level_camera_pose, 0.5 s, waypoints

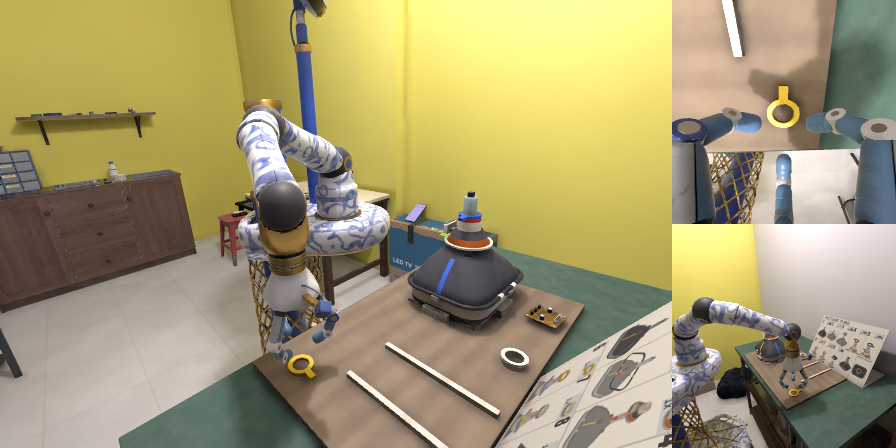R -91 372 454, -1 100 1, -99 -1 -15, 52, tips 0 -34 135, 29 17 135, -29 17 135. Base. Camera 435, -2 32 95, 100 6 0
R477593364499600501401499485052t500500500i500500500m500500500 B500500500

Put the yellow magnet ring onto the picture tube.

R478606364499600500401499485052
